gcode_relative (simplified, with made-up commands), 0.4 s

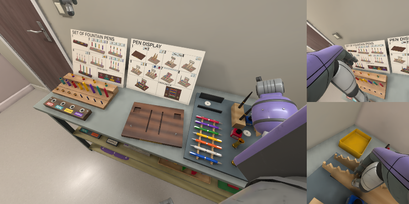R 230 -661 79, 12 -8 -99, -57 -82 0, 0, tips 17 39 123, 22 54 125, 5 52 125, -13 49 121. L 574 32 505, 0 0 -100, -100 0 0, 96, tips 15 12 123, 21 -106 124, 4 -106 125, -13 -107 122. Base. Head -21 50. Camera 99 -28 591, 60 -23 -77, -36 -93 0

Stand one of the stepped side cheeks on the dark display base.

T1 G91 G1 X0.2 Y1.3 Z74.7 A-0.1 B0.0 C1.7 S0.0
T1 M100 (index) -0.1 -2.2 -1.2
